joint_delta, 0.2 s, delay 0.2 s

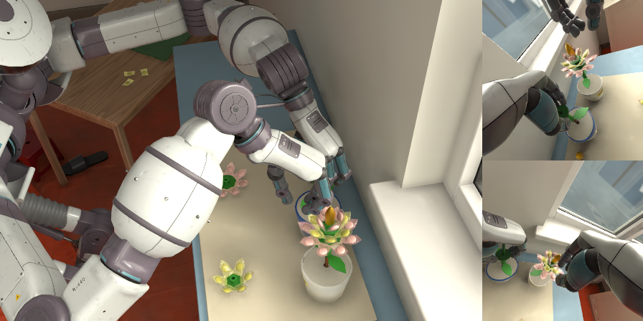R joints 127 55 -60 104 -115 101 -127, 783 -326 322, 0 0 -100, 97 -26 0, 19, tips 21 39 153, 30 77 155, 5 78 155. L joints 132 17 -82 84 78 -66 24, 835 -171 210, 3 0 -100, -70 71 -1, 34, tips 21 -30 153, 30 -83 155, 6 -85 155. Torso joints 270. Camera 745 -969 1100, -6 69 -72, 100 2 -7

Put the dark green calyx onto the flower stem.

R500500500500500500500501t500500499i500500500m500500500 L498500500501498501501504t500502500i500498500m500498500
